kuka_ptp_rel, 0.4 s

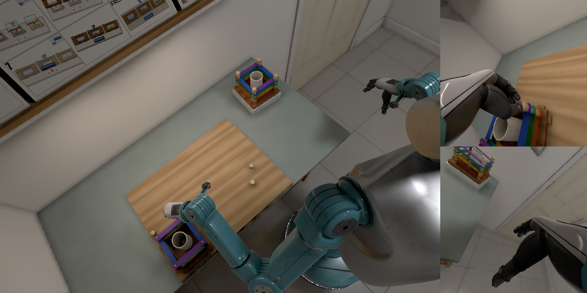R joints 13 17 -8 136 11 -103 18, 414 -227 168, 0 0 -100, 100 0 0, 96, tips 15 -12 123, 21 106 124, 4 106 125. L joints -22 33 52 118 21 -86 40, 252 635 150, 1 4 -100, -40 -92 -4, 7, tips 16 -36 123, 21 -57 125, 5 -58 125. Torso joints 340. Base. Camera -4 452 1070, 45 -4 -89, -31 -94 -12

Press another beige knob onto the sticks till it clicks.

R: PTP_REL {A1 0.03, A2 -0.02, A3 -0.04, A4 -0.07, A5 -0.03, A6 0.02, A7 0.00}
L: PTP_REL {A1 6.51, A2 6.63, A3 -0.13, A4 -15.86, A5 -3.35, A6 1.65, A7 2.47}
L: GRIP(39.0)
L: SET_thumb({thumb_x 0.0, thumb_y 16.5, thumb_z -0.1})
L: SET_index({index_x 0.1, index_y -16.3, index_z -0.9})
L: SET_middle({middle_x 0.0, middle_y -17.5, middle_z -0.1})
